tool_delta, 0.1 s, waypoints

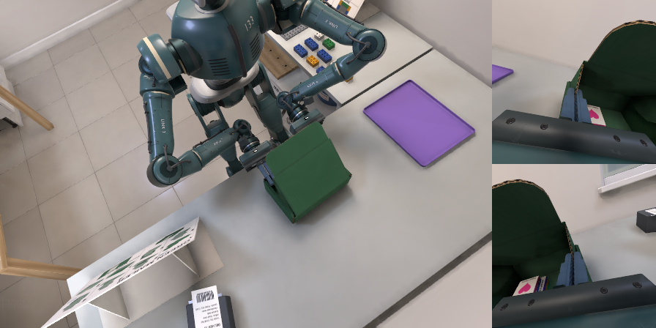R -37 847 350, 48 11 -87, -88 6 -48, 4. L 139 846 461, 54 13 -83, -83 -4 -55, 2. Base. Camera 1765, -13 89 44, 99 14 0

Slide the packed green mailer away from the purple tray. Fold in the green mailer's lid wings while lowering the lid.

R493501498499506499510 L494499497498505499498 B500500500
